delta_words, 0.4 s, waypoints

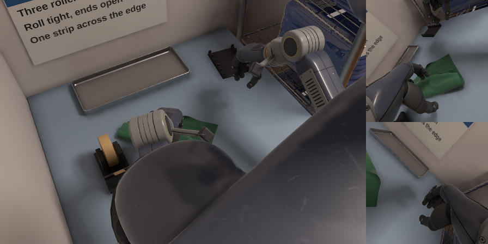R 144 703 704, -5 100 7, -61 -9 79, 24, tips 15 27 124, 24 66 125, 6 66 125, -10 40 66, -22 39 59. L -47 736 529, 0 100 5, -14 5 -99, 67, tips 15 -6 125, 24 -89 125, 6 -89 125, -10 -40 66, -21 -39 59. Base. Camera 1643, -3 78 62, 100 3 0

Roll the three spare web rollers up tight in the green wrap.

R right 0 open 1t500500499i500500500m500500500r500500500l501500500 L left 27 down 1 away 35 tipnear 1 cw 11 open 1t500501500i500500500m500500500r500500500l500500500 B500500500
